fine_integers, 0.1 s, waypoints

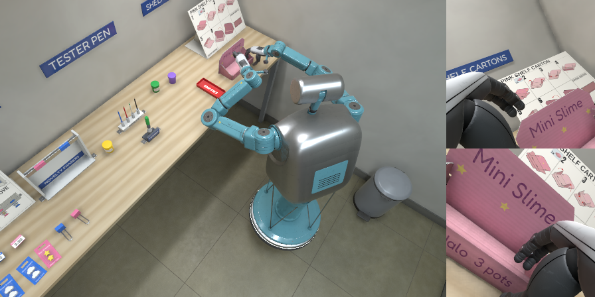R 778 -9 862, 19 17 -97, 88 41 25, 45, tips 14 20 124, 22 80 126, 4 81 125. L 645 134 1002, 63 -23 -74, -78 -25 -58, 71, tips 15 -3 124, 21 -89 126, 4 -89 125. Base. Camera -481 756 2143, 48 -24 -84, -37 -93 5
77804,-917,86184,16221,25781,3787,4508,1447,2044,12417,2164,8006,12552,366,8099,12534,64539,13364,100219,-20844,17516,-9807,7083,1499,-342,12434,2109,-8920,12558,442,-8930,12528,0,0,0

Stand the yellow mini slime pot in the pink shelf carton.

77802,-916,88784,16227,25759,3809,4404,1455,1849,12428,2064,7606,12552,366,7699,12534,64563,13311,100229,-20839,17514,-9814,6443,1499,-942,12434,2110,-8547,12566,441,-8709,12454,24,13,-3
